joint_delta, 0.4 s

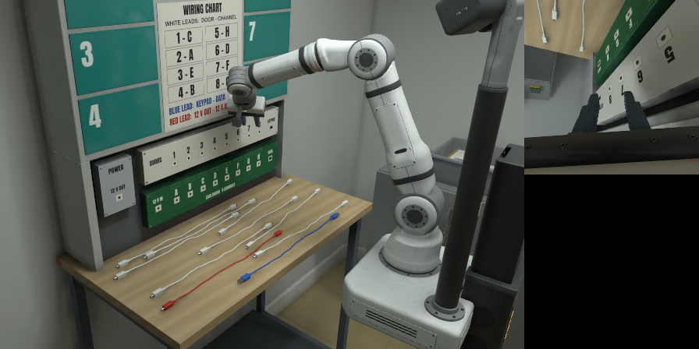R joints -9 19 93 -47 63 94, 641 -53 300, 29 -61 -74, 91 42 0, 33. Torso joints 512. Base. Camera -236 1134 774, 52 -75 -41, -81 -58 2

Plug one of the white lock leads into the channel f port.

R501500496502502496500 T458 B500500500
